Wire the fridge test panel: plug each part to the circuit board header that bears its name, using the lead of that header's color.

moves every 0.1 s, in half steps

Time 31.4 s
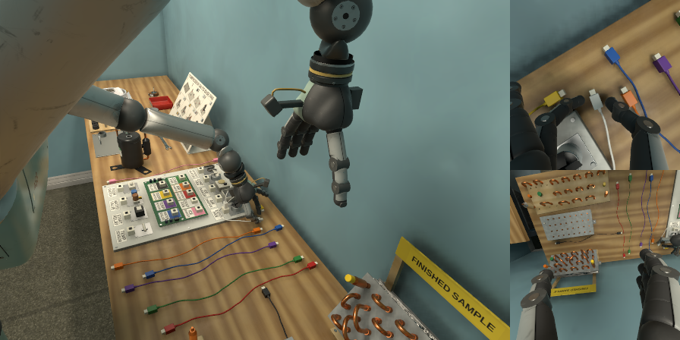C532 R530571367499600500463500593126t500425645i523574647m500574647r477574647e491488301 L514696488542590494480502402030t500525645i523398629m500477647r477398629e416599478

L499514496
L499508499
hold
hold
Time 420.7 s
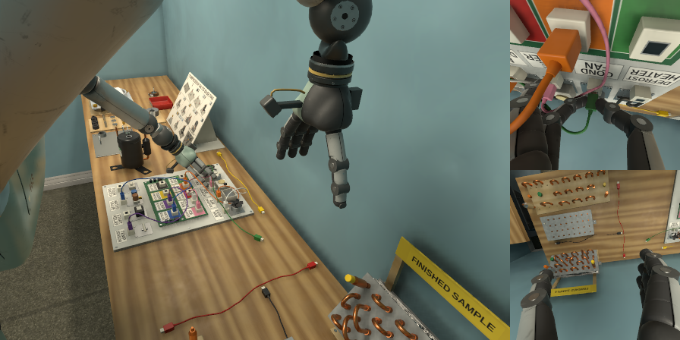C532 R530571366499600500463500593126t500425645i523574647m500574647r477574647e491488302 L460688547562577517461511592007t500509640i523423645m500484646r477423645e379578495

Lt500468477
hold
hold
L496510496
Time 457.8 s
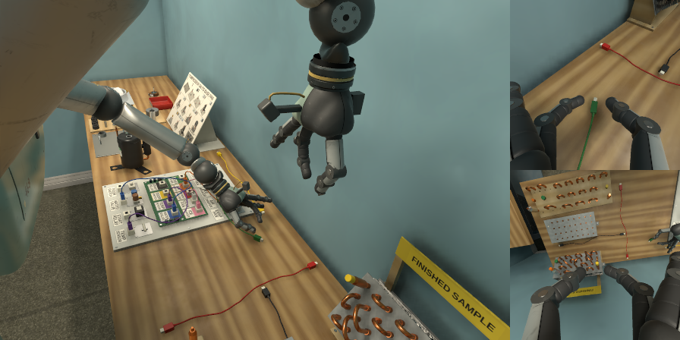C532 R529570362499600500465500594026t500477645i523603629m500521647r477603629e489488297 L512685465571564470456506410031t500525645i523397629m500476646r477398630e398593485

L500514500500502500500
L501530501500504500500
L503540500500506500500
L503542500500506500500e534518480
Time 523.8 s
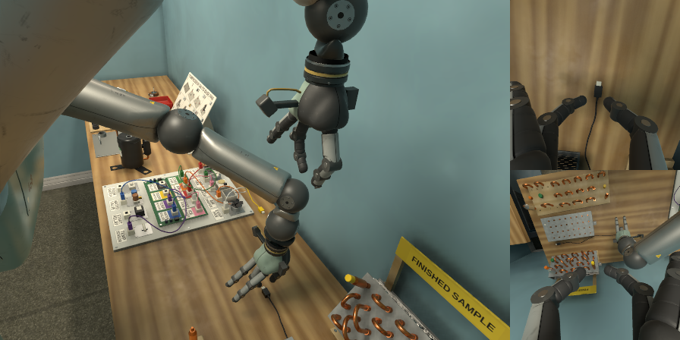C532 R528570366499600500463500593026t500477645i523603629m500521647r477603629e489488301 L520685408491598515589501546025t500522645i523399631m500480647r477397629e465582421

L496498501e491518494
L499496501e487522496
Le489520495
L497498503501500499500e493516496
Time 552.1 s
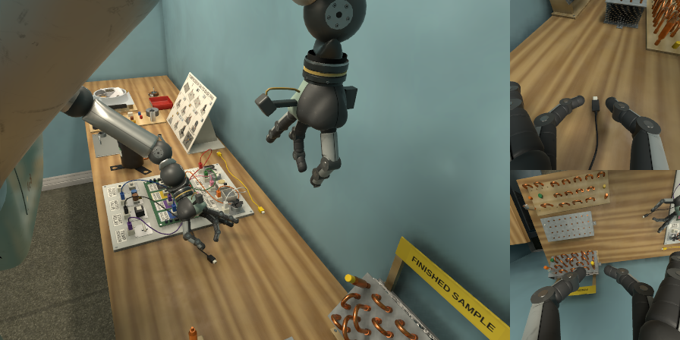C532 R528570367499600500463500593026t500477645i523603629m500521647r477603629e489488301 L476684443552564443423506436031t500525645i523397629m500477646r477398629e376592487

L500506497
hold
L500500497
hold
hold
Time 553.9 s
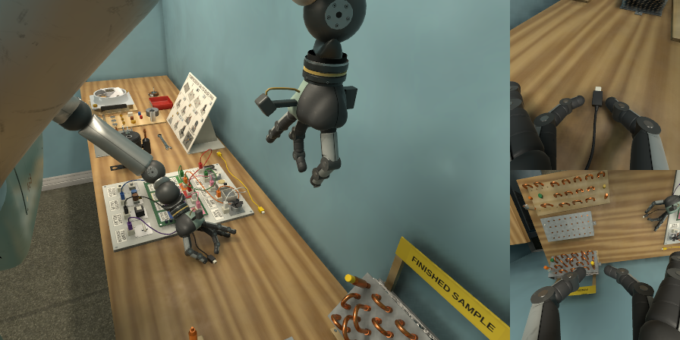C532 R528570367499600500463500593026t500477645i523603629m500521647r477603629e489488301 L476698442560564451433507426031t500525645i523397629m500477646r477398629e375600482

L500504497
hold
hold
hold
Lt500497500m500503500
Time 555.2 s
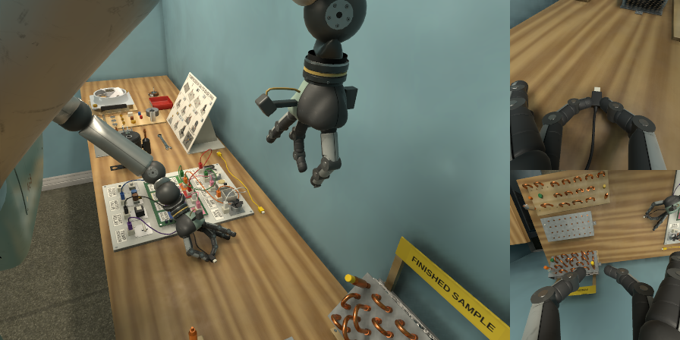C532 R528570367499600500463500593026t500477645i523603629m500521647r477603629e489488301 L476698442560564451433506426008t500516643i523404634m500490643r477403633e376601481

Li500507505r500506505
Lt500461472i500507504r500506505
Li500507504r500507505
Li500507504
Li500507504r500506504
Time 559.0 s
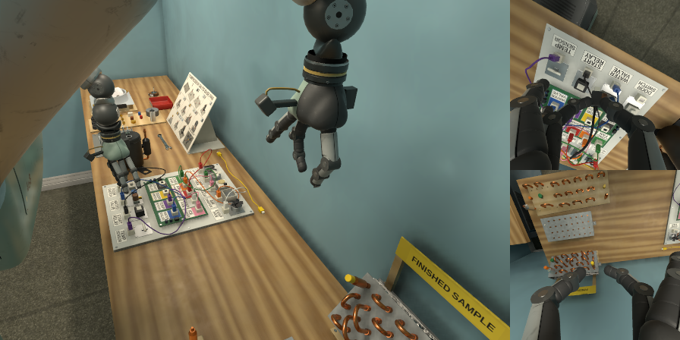C532 R528570367499600500463500593026t500477645i523603629m500521647r477603629e489488301 L397663494507600498429506570009t500516644i523425646m500489644r477425646e346533487

L523492556533526466500t500475487m500535477
L526494556532526464500t500471483i500498499m500540471
L526494562531526463500t500467480m500544465
L528494569528524460500t500464476m500548458
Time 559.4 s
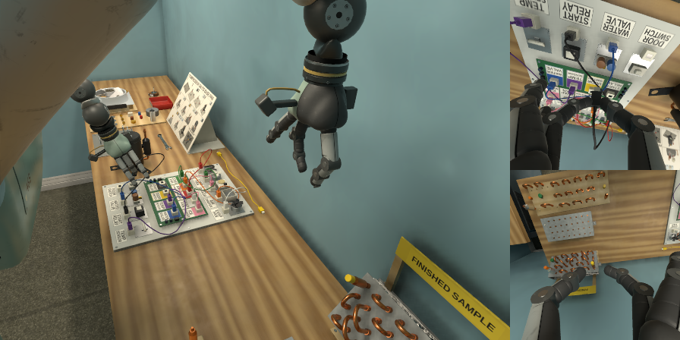C532 R528570367499600500463500593026t500477645i523603629m500521647r477603629e490488301 L404662508533593516445505583008t500515643i523423645m500489644r477423645e342529484

L529498573526524459500t500461472m500551451
L534516577523522461500
L532536576519516466500t500462473
L526554556512510479500
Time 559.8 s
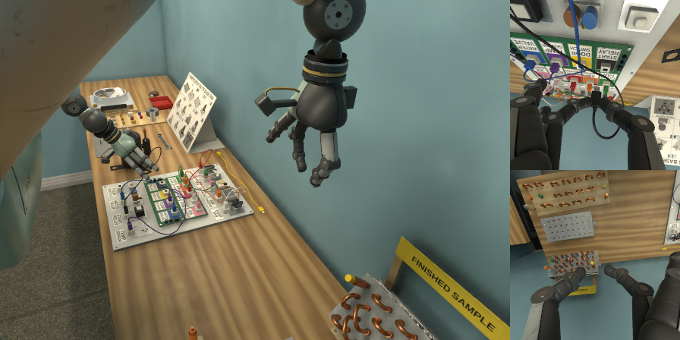C532 R528570367499600500463500593026t500477645i523603629m500521647r477603629e490488301 L411667525558578523459504591008t500515643i523422645m500489644r477423645e345538488

L519562535
L512554517
L504536507
L500520500500498500500t500464475i500501500m500550454
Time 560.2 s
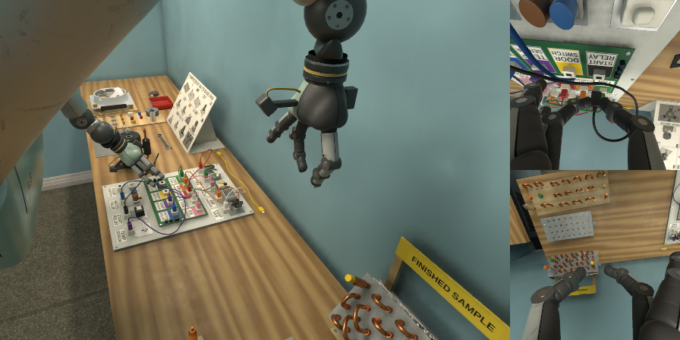C532 R528570367499600500463500593026t500477645i523603629m500521647r477603629e490488301 L413677529560577523460503592008t500515643i523422645m500489644r477423645e350550491

L499510499t500468480i500504502m500546463r500503502
L499504499t500473485i500507503m500541471r500507503
Lt500478489m500535478r500507503
Lt500483493i500503501m500528485r500503501
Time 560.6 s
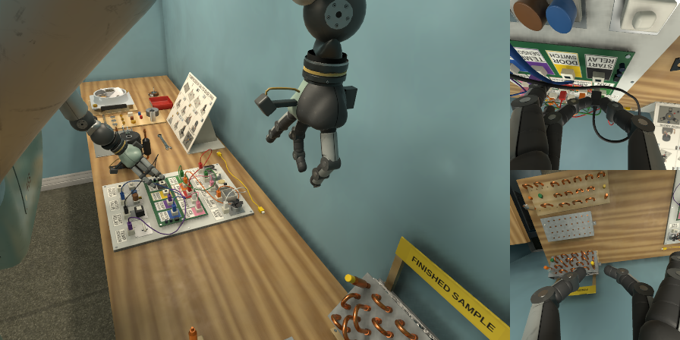C532 R528570367499600500463500593026t500477645i523603629m500521647r477603629e490488301 L413678529560577524459503591009t500515643i523429648m500488644r477429648e351551492

Li500498499r500498499
L500498497t500482492i500496498r500496498
hold
Li500496499r500496499
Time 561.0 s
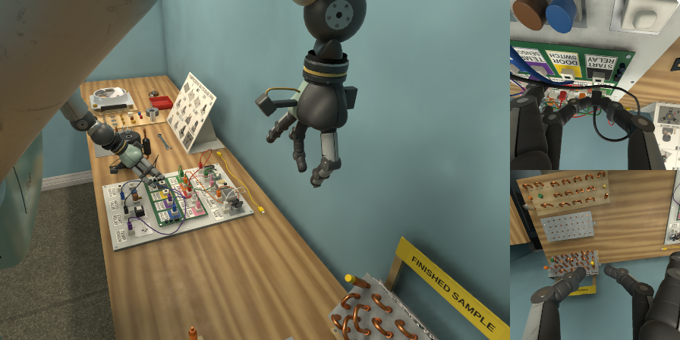C532 R528570367499600500463500593026t500477645i523603629m500521647r477603629e490488301 L413678529560577524459503591009t500516644i523426646m500489644r477426646e351551492

hold
hold
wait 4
L501506499496500507500
L506516503493502516500
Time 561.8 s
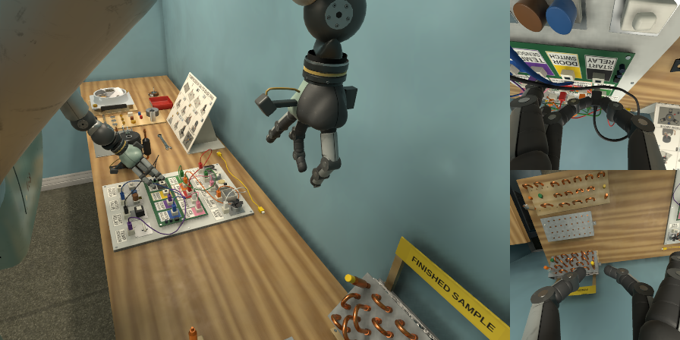C532 R528570367499600500463500593026t500477645i523603629m500521647r477603629e490488301 L413679529558578523459504591009t500516644i523423646m500489644r477423646e351552492

L513520507493502516500t500479490m500530482r500500499
L518516507495502514500t500481491m500527484
L521508507496500510500
L520500508
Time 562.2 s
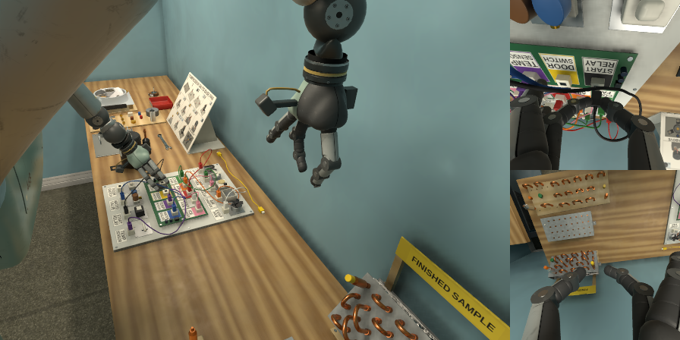C532 R528570367499600500463500593026t500477645i523603629m500521647r477603629e490488301 L416683531551584519460504592009t500516644i523423646m500489644r477423645e353554492

L513500504
L503500500
L497502497
L497504497
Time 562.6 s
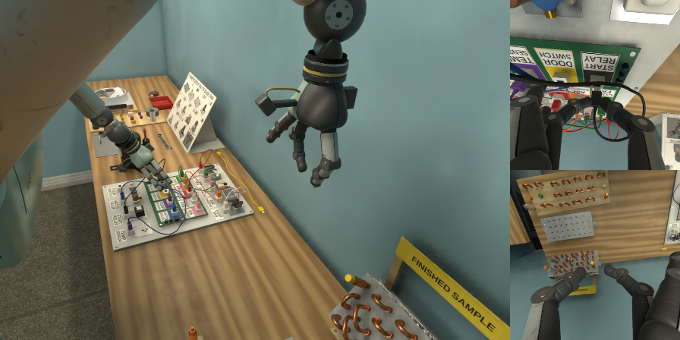C532 R528570367499600500463500593026t500477645i523603629m500521647r477603629e490488301 L418684532550585519460504591009t500516644i523423646m500489644r477423645e354555493

L500506497
L500506497
L497506497501500496500
L496510496501500493500t500477488m500533479
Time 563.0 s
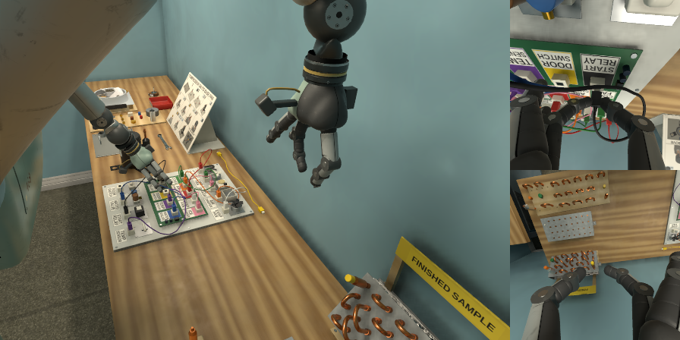C532 R528570367499600500463500593026t500477645i523603629m500521647r477603629e490488301 L419685532551584519460504591009t500516644i523423646m500489644r477423645e355556493

L494514497503500489500t500473485m500538473
L494518497501500487500t500469482m500543468
L494520497498500487500t500466479m500546461
L496524499497500492500t500463474m500549456
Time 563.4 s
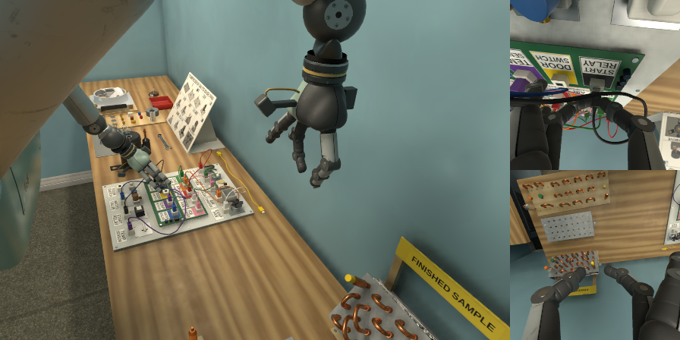C532 R528570366499600500463500593026t500477645i523603629m500521647r477603629e490488301 L418685532558579520460507591008t500515643i523423646m500488644r477423645e355559493

L499528499t500462473m500551453
L501530499
L501524499
hold
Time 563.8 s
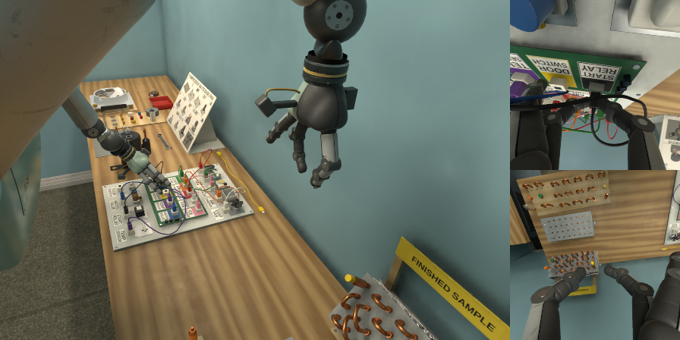C532 R528571366499600500463500593026t500477645i523603629m500521647r477603629e490488301 L418687532560578519460508591008t500513641i523423646m500487644r477423645e356562493

hold
hold
hold
L500506497
L500496497500500503500
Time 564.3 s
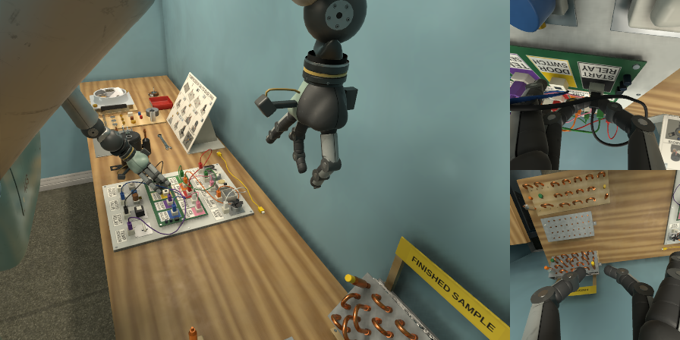C532 R528570366499600500463500593026t500477645i523603629m500521647r477603629e490488301 L418687532559578519460508591008t500513642i523423646m500487644r477423645e356561493

L500494497
hold
hold
hold
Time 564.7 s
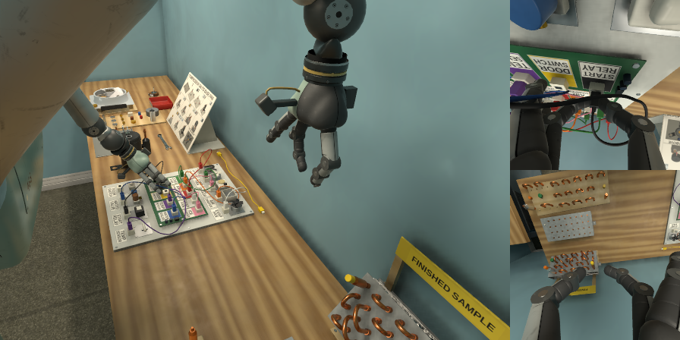C532 R528570367499600500463500593026t500477645i523603629m500521647r477603629e490488301 L418687532559579519460507591008t500513642i523423646m500487644r477423645e356560493

hold
hold
Lt500478487i500493496m500541471r500494497
Lt500512500i500481488m500505495r500482490
Lt500522499i500475483m500489497r500478486
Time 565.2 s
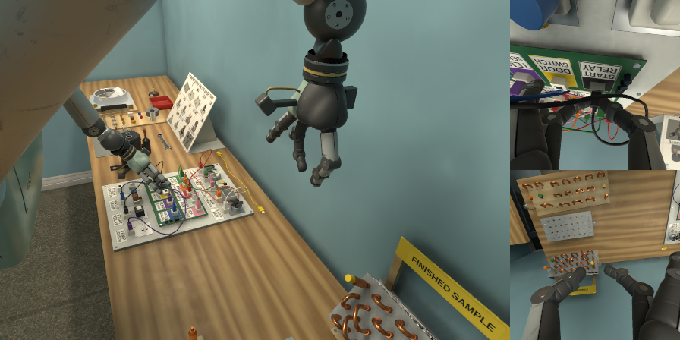C532 R528570367499600500463500593026t500477645i523603629m500521647r477603629e490488301 L418687532559579519460507591009t500514642i523420644m500488644r477420643e356560493

Lt500526497r500481487
Lt500515499m500487498r500488491
Lt500499502m500489503
Lt500491503m500496504
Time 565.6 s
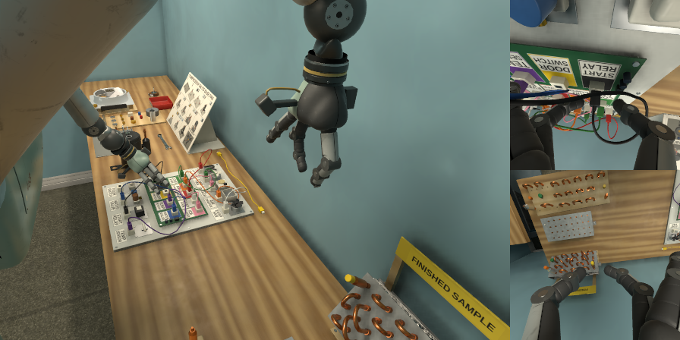C532 R528570367499600500463500593026t500477645i523603629m500521647r477603629e490488301 L418687532559578520460507591042t500535641i523397629m500475641r477397628e356560493

Lt500491504m500500505
hold
hold
hold
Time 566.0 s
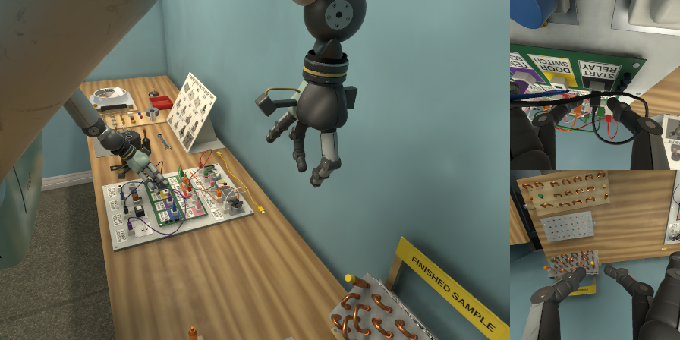C532 R528570367499600500463500593026t500477645i523603629m500521647r477603629e490488301 L418687532559579519460507591034t500527645i523397628m500475646r477396628e356560493

hold
L484466490t500501500i500500501m500499500r500501501
L469434483
L452412475
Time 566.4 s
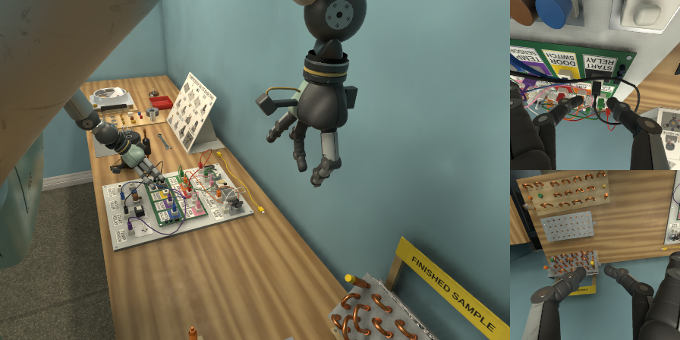C532 R528570367499600500463500593026t500477645i523603629m500521647r477603629e490488301 L415680531559579520460507591035t500527645i523397628m500474646r477397629e352553492

L446406470500498500500t500501500
L461404474499490504500e454410470
L490416482493480510500
L521442487489468514500
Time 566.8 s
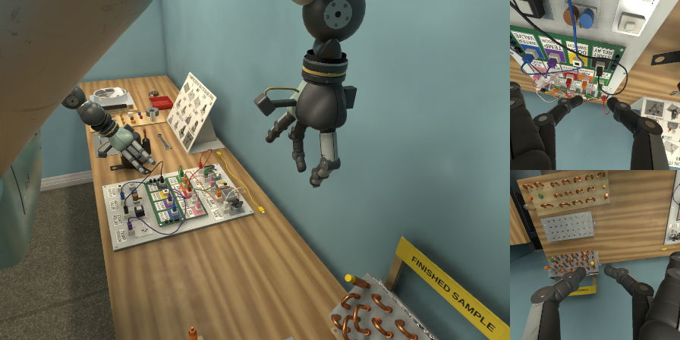C532 R528570366499600500463500593026t500477645i523603629m500521647r477603629e490488301 L407661526554581523452507588036t500528645i523397629m500474646r477397629e343534486

L542470488485460519500
L559486488483454520500
L569488486480452520500
L575488483479450519500
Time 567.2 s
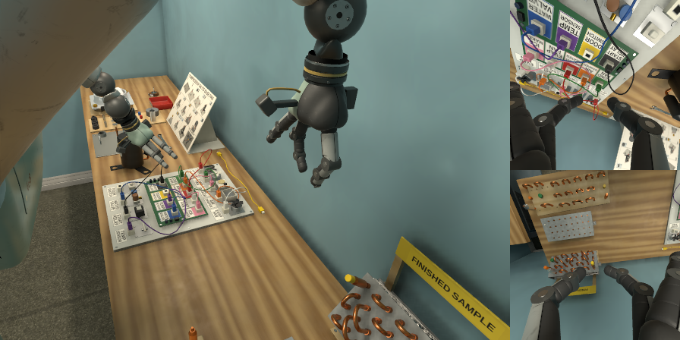C532 R528571367499600500463500593026t500477645i523603629m500521647r477603629e490488301 L421657523532591527422509562036t500528645i523397629m500474646r477397629e345535487

L575492483478450517500
L580494483476448516500
L585496485473448513500
L587498485473448510500
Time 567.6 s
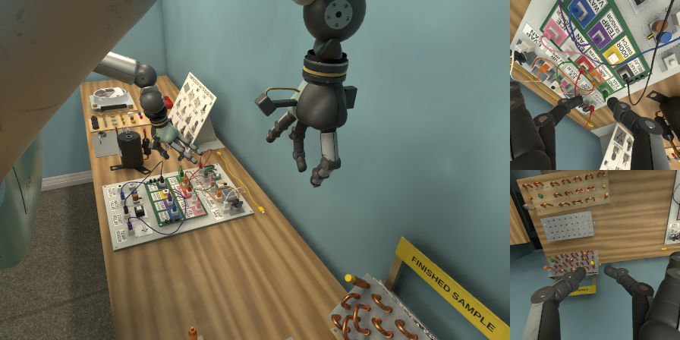C532 R528570367499600500463500593026t500477645i523603629m500521647r477603629e490488301 L436656520516597520406509532036t500528645i523397629m500474646r477397629e359553494

L587502482473448507500
L589504477472448503500
L587504479470448502500e606554500
L587506479472450500500e606530497
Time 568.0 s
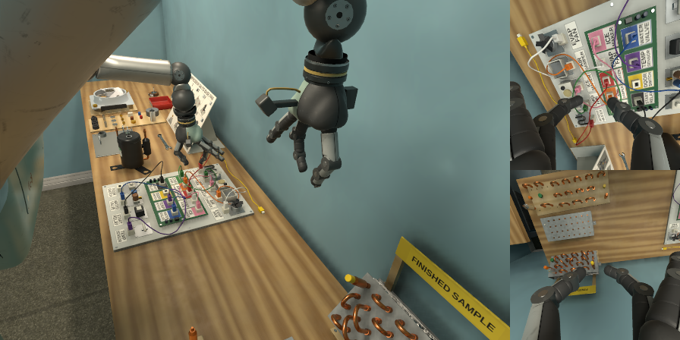C532 R528570367499600500463500593026t500477645i523603629m500521647r477603629e489488301 L458657516508600501401508487036t500528645i523397629m500474646r477397629e380568496

L589506480473450496500e598514494
L589508483474450492500e588516490
L586512483476450490500e576522485
L586516480476450488500
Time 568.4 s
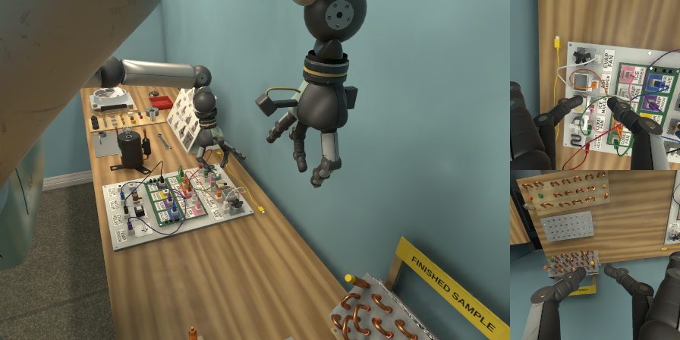C532 R528570367499600500463500593026t500477645i523603629m500521647r477603629e489488301 L477660512516598486414507450036t500528645i523397629m500474646r477397629e399572494

L587518482477448483500
L585522482479448482500
L583524480480450480500
L582528479484450479500
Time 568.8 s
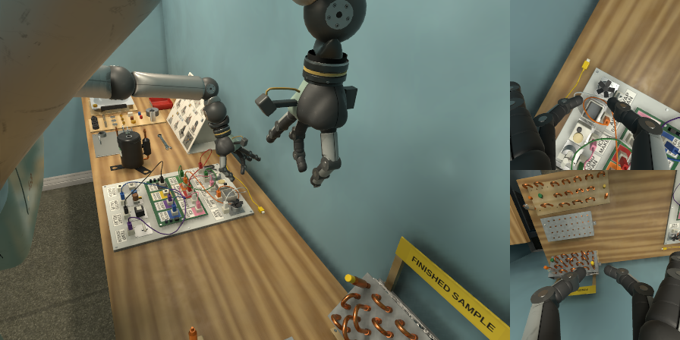C532 R528570367499600500463500593026t500477645i523603629m500521647r477603629e489488301 L497666508535591480440506420036t500528645i523397629m500474646r477397629e407579490

L580532480486450478500
L575540481487450476500
L566544483490454476500
L552548487494460477500
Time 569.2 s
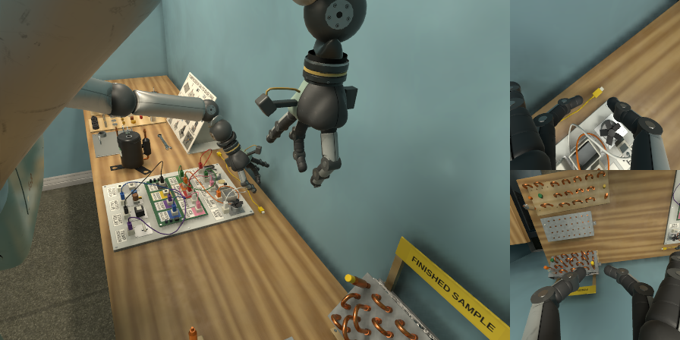C532 R528570367499600500463500593026t500477645i523603629m500521647r477603629e489488301 L513675505555583488472505404036t500528645i523397629m500474646r477397629e408590485

L537550488495466482500
L520542491500480489500
L508530494
L501516499
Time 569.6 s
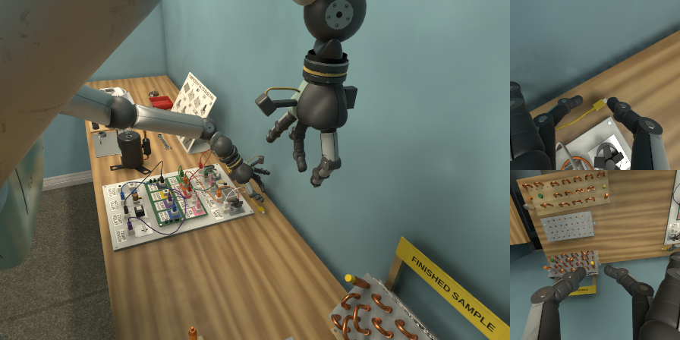C532 R528570367499600500463500593026t500477645i523603629m500521647r477603629e489488301 L517683504562579495485505401036t500528645i523397629m500474646r477397629e408598480

L500508497
L499502499500500500500
L500500497
hold
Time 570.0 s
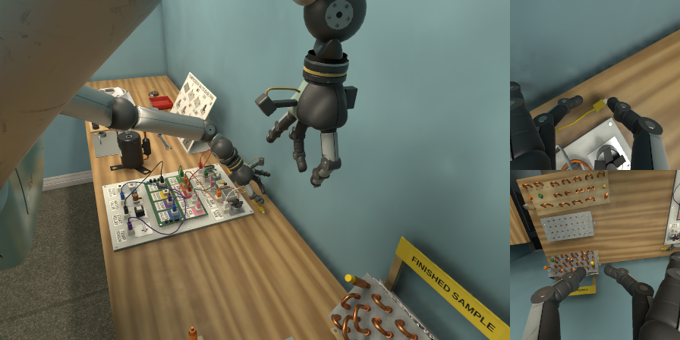C532 R528570367499600500463500593026t500477645i523603629m500521647r477603629e489488301 L518685504562579494485505401036t500528645i523397629m500474646r477397629e409598479

hold
L497496497
hold
L497500497
L497512494500506500500
L496528490500512500500
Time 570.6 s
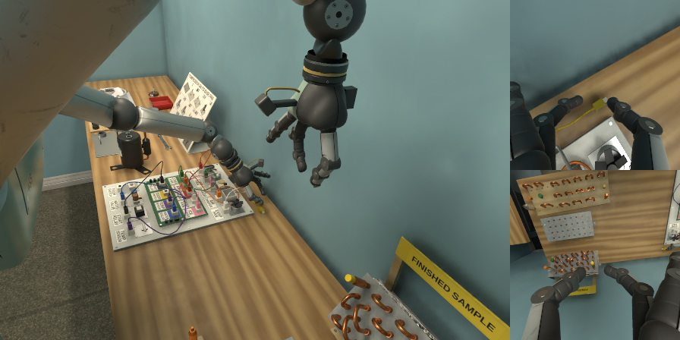C532 R528570367499600500463500593026t500477645i523603629m500521647r477603629e489488301 L517687504561579493482505402036t500528645i523397629m500474646r477397629e410599479

L496536490500514500500
L496540493500512500500
L498534493500508500500
L497526494
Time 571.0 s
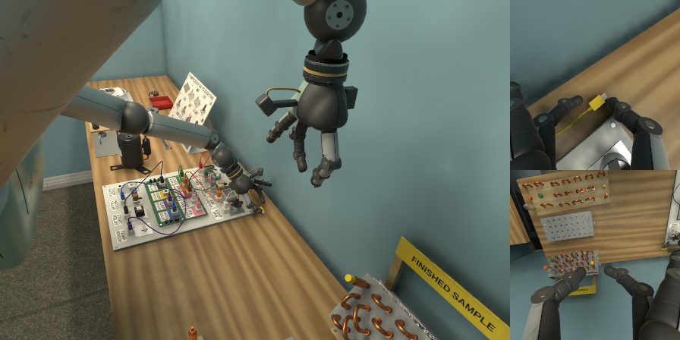C532 R528570367499600500463500593026t500477645i523603629m500521647r477603629e489488301 L517695503561579488474505403036t500528645i523397629m500474646r477397629e419599474

L497516494
L496512496
hold
hold
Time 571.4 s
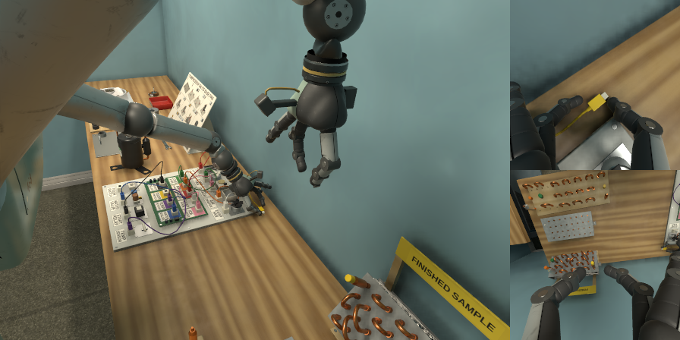C532 R528570366499600500463500593026t500477645i523603629m500521647r477603629e489488301 L517697503561579488474505403036t500528645i523397629m500474646r477397629e423599472

L497502497
hold
L496502496
hold
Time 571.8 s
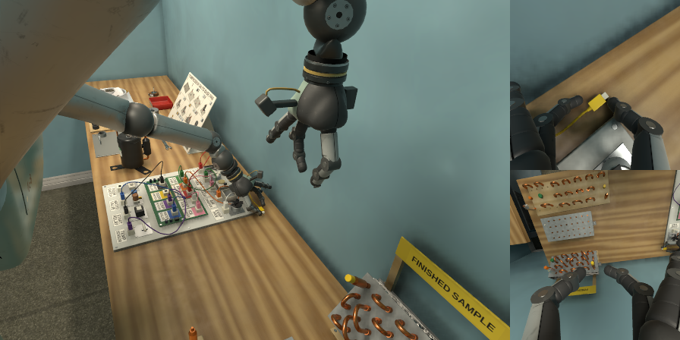C532 R528570367499600500463500593026t500477645i523603629m500521647r477603629e489488301 L517697503561579487474504403036t500528645i523397629m500474646r477397629e424599471

hold
Lt500499500m500501500
L496500496t500495500m500504500
hold
Lm500504500
Lt500495500m500504500
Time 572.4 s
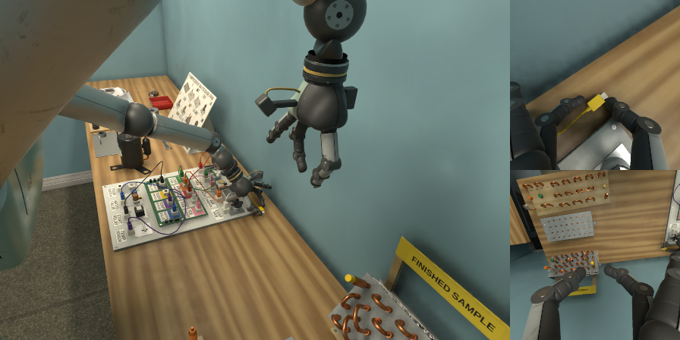C532 R528570367499600500463500593026t500477645i523603629m500521647r477603629e489488301 L517697503560579487474504404030t500525645i523397629m500478646r477397629e423599472

Lt500495500m500504500
Lt500495500m500504500
L496498496t500495500m500504500
L498494484501496499500t500495500m500504500
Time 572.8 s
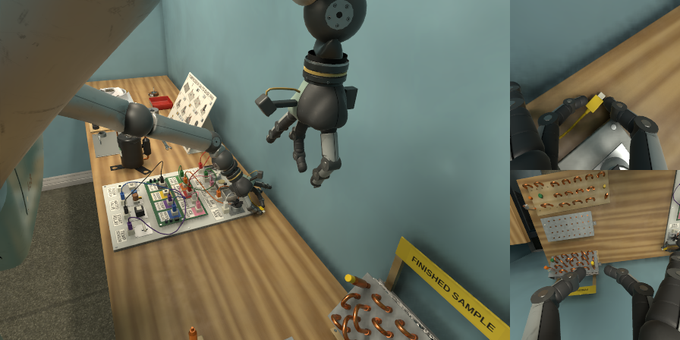C532 R528570367499600500463500593026t500477645i523603629m500521647r477603629e489488301 L517697502560579487474504404022t500522645i523397629m500482646r477397629e423599472

L501488473501490499500t500495500m500504500
L504488459500486500500t500495500m500505500
L506490445500482500500t500499500m500501500
L509494439501482499500t500494498i500502502m500509497r500502502
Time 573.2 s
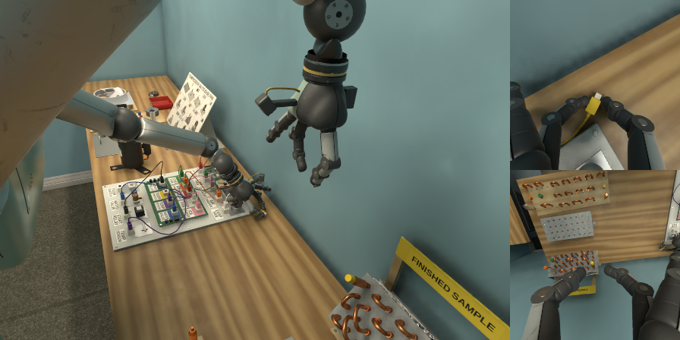C532 R528570367499600500463500593026t500477645i523603629m500521647r477603629e489488301 L518696496561579492482504402016t500518645i523397629m500484647r477397629e411605473

L509496442501482499500t500489496i500505505m500516494r500505505
L510496440500480500500t500486494i500506505m500521491r500506505
L510498440500480500500i500507505r500507505e491522483
L510498440500482500500i500506505r500506505
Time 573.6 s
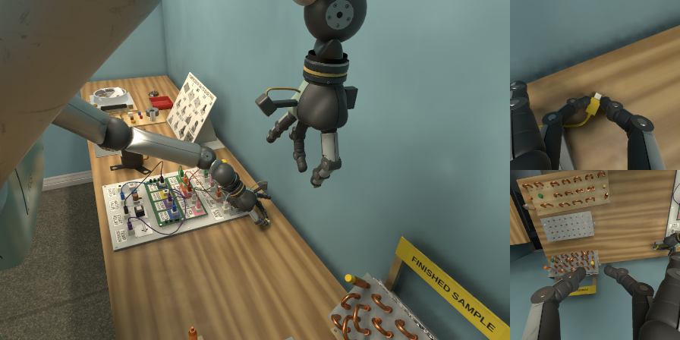C532 R528570367499600500463500593026t500477645i523603629m500521647r477603629e489488301 L521696483562579503498505400012t500516645i523403634m500486646r477403634e406610470

L509498439500482500500i500507505r500507505
L508496440500480500500i500507504r500507504
L508496443500482500500i500506504r500506504
L510498440499482499500i500507504r500507504
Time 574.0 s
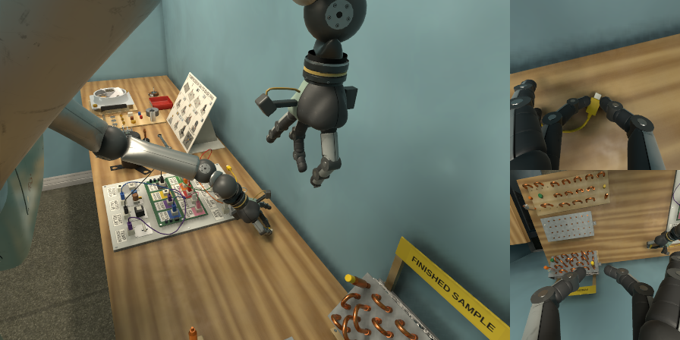C532 R528570367499600500463500593026t500477645i523603629m500521647r477603629e489488301 L523696470561579511512505401012t500516644i523411640m500486646r477411640e404616465

L512498442500482500500i500507504r500507504e514518472
L510498440500480500500e518516470
L510498443501480499500i500504502r500504502
L509500442500482500500i500504502r500504502
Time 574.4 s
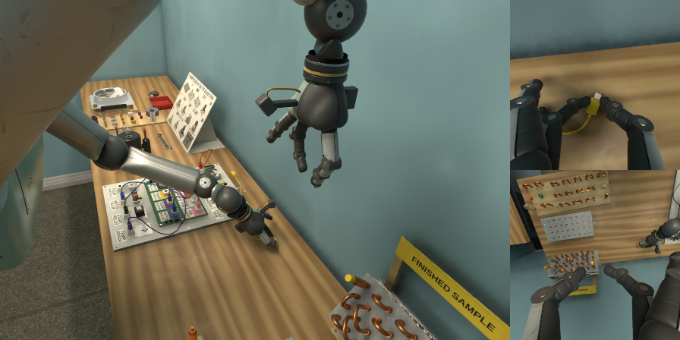C532 R528570367499600500463500593026t500477645i523603629m500521647r477603629e489488301 L525696458559578520526505404012t500516644i523418643m500486646r477418643e407620458

L509498442500482500500
L510496443500482500500
L510498440500482500500
L510498443501480499500e535506464
